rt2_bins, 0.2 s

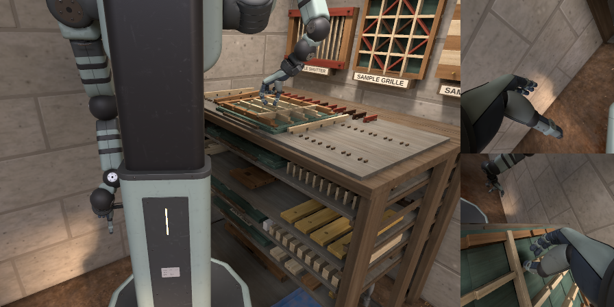R 243 -325 915, 0 0 -100, 48 88 0, 20, tips 13 23 105, 20 55 105, 6 55 105, -8 34 55. L 155 257 491, 7 3 -100, -90 -42 -8, 81, tips 13 10 103, 18 -89 104, 3 -89 105, -11 -90 102. Base. Camera -739 -89 1150, 91 -9 -40, -9 -100 3

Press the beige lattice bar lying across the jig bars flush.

0 121 138 128 128 128 151 192 128 128 128 128 128 128 128 128 128 128 128 128 128 128 128 128 128 128 0 128 128 128 128 128 128 128 128 128 128 128 128 128 128 128
